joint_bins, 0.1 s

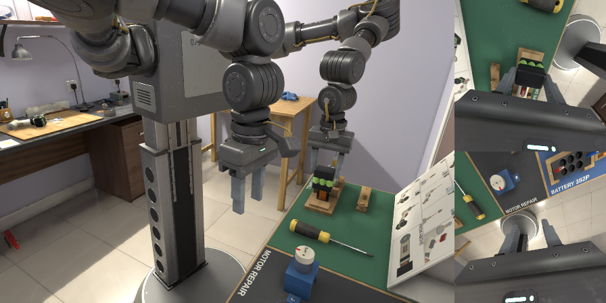R joints 112 31 -113 119 -71 11 -9, 462 -213 1009, 0 0 -100, 9 -100 0, 46. L joints 105 19 -121 119 -61 1 -69, 437 151 930, 0 0 -100, -97 -25 0, 55. Torso joints 763. Base. Camera 744 -547 1291, -65 65 -39, 70 71 1

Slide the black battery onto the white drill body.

128 128 128 128 128 128 128 107 125 127 127 127 129 125 128 106 128 128 128 128
